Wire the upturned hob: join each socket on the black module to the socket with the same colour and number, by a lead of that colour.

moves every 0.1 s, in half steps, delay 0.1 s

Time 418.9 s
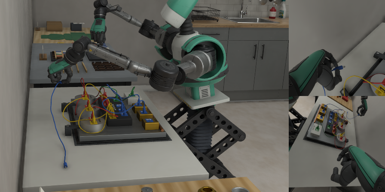C517 R451606826511598519489520403011t517528606i517566608m507543574r490540566l478539559e512589877 L426618673504598522598501479001t518465606i519444608m507455563r490457556l478458551e527597643

L595466427465560516500
L605480434468562519500
L610492442469562522500
L614496448470564528500
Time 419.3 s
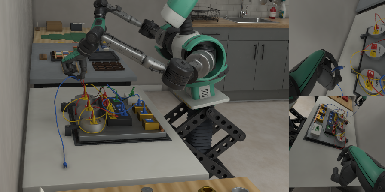C517 R452606826511598519489520403011t517528606i517566608m507543574r490540566l478539559e512589877 L446611658495600497579503439001t518465606i519444608m507455563r490457556l478458551e545596634

L618500452474564529500
L622506468477564533500
L626512486482566536500
L627516511486564536500
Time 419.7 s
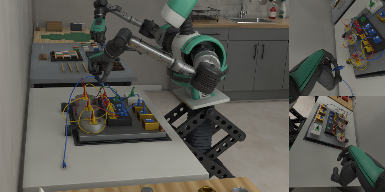C517 R451606826511598519489520403011t517528606i517566608m507543574r490540566l478539559e512589877 L470611649467593487542502409001t518465606i519444608m507455563r490457556l478458551e575593630

L622520533493560537500e647448532
L616526550498558535500e630462544
L612530557501556534500
L606538561504554531500
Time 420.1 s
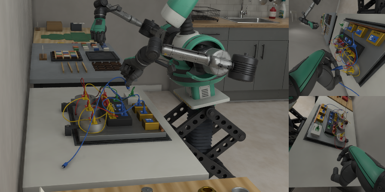C517 R452606827511598519489520403011t517528606i517566608m507543574r490540566l478539559e512588877 L494614657440580503498502400001t518465606i519444608m507455563r490457556l478458551e604585639

L601546562508552529500
L578562558508544524500e553520536
L549580549507532517500e523532516
L521586538506522510500e503536499
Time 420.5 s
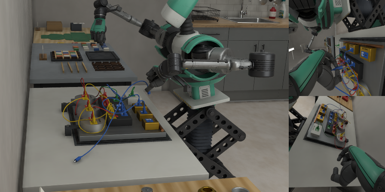C517 R452606827511598519489520403011t517528606i517566608m507543574r490540566l478539559e512589877 L513624671430565528465502406001t518465606i519444608m507455563r490457556l478458551e616588647

L503576524504512504500e489524490
L498558517502508501500
L499538511
L499520506
